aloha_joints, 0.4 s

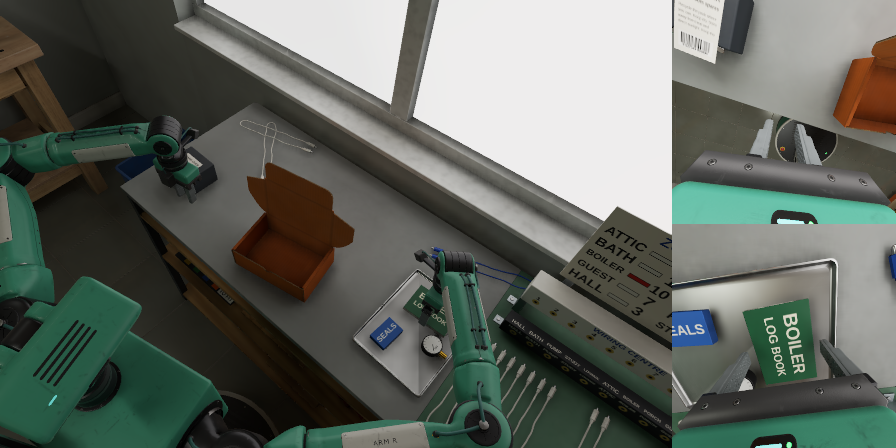R joints 98 58 -105 85 95 -82 -52, 636 -438 836, -1 0 -100, 98 -21 -1, 102. L joints 109 54 -95 109 104 -96 52, 534 271 983, -1 0 -100, -5 -100 0, 32. Torso joints 507. Base. Camera 46 -413 1888, 54 26 -80, 47 -88 4
[1.909, 0.945, -1.662, 1.907, 1.820, -1.681, 0.913, 0.29, 1.717, 1.019, -1.838, 1.486, 1.665, -1.437, -0.910, 0.93, 0.507, 0.000, 0.000, 0.000]

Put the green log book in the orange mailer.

[1.909, 0.944, -1.662, 1.906, 1.820, -1.681, 0.912, 0.29, 1.680, 1.007, -1.842, 1.478, 1.650, -1.409, -0.913, 0.93, 0.507, 0.000, 0.000, 0.000]
